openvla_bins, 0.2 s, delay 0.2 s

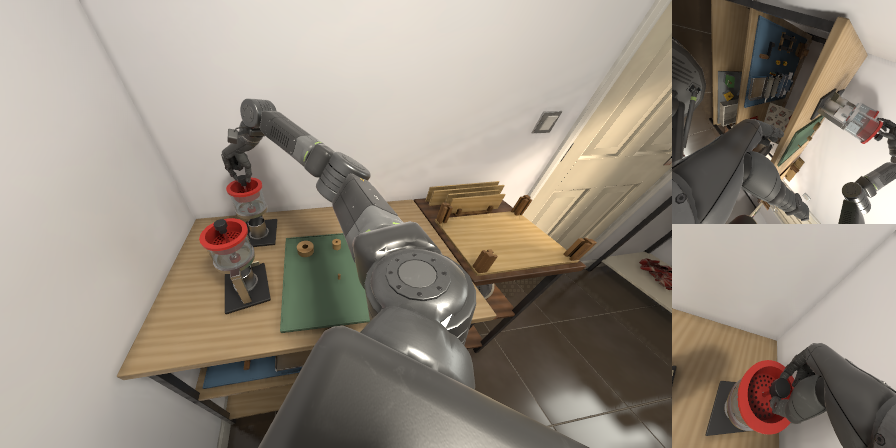R -306 -151 727, 0 76 65, -96 -18 21, 15, tips 15 26 125, 15 68 126, 7 43 74, -10 40 66, -21 39 60. L -259 406 340, 45 -83 33, 8 -33 -94, 96, tips 15 12 123, 21 -106 124, 4 -106 125, -13 -107 122, -28 -104 102. Base. Head -63 41. Camera 1480, 0 -76 -65

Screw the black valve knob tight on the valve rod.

128 132 131 128 146 143 0 129 146 121 131 111 121 128 128 126 128 128 125 129 128 126 128 128 128 128 128 128 255 128 128 128 128 128 128 128 128 128 128 128 128 128 128 128 128 128 128 128 128
